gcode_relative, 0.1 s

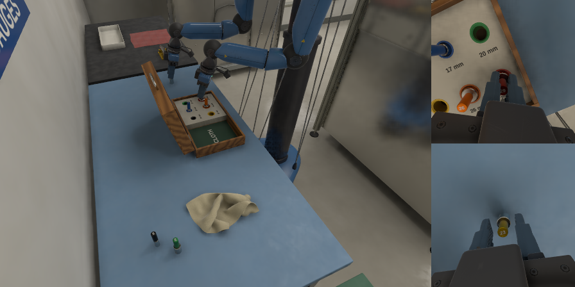R 430 -333 54, 24 -8 -97, -31 -95 0, 36. L 386 -63 65, 19 -17 -97, -67 -74 0, 13. Base. Camera 810 824 691, -35 -63 -69, -87 50 -1

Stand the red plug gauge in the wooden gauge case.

T1 G91 G1 X0.0 Y0.0 Z0.0 A0.0 B0.0 C0.0 S0.0
T2 G91 G1 X0.0 Y0.0 Z0.0 A0.0 B0.0 C0.0 S36.2
